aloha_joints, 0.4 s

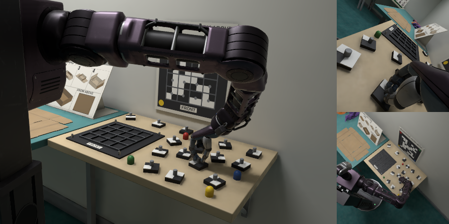R joints 59 93 -96 97 136 -45 -94, 317 -393 30, 0 0 -100, 42 91 0, 11, tips 12 27 104, 20 51 106, 5 51 105, -9 33 55, -18 33 50. Torso joints 643. Base. Camera -483 -465 404, 94 21 -28, 23 -97 6
[1.025, 1.625, -1.668, 1.685, 2.371, -0.780, -1.646, 0.13, 0.012, 0.027, 0.104, 0.020, 0.051, 0.106, 0.005, 0.051, 0.105, -0.009, 0.033, 0.055, -0.018, 0.033, 0.050, 0.643, 0.000, 0.000, 0.000]

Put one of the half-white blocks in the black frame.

[1.025, 1.625, -1.668, 1.685, 2.371, -0.781, -1.647, 0.00, 0.013, 0.032, 0.104, 0.019, 0.046, 0.106, 0.005, 0.047, 0.105, -0.009, 0.033, 0.055, -0.017, 0.033, 0.050, 0.643, 0.000, 0.000, 0.000]
